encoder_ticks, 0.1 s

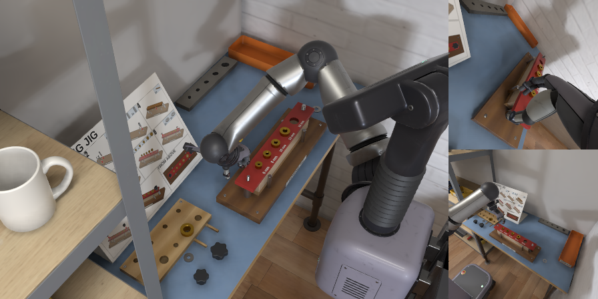R joints 125 32 37 112 97 87 -19, 431 -209 116, 0 0 -100, -15 -99 1, 47, tips 13 10 105, 20 69 105, 6 69 105, -8 34 55. Torso joints 808. Base. Camera 65 543 1113, 31 -59 -74, -88 -47 0
3474,2417,2465,3318,3148,3038,1836,47,13,10,105,20,69,105,6,69,105,-8,34,55,808,0,0,2048

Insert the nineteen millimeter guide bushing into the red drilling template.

3392,2281,2533,3236,3174,3029,1850,47,13,10,105,20,69,105,6,69,105,-8,33,55,808,0,0,2048
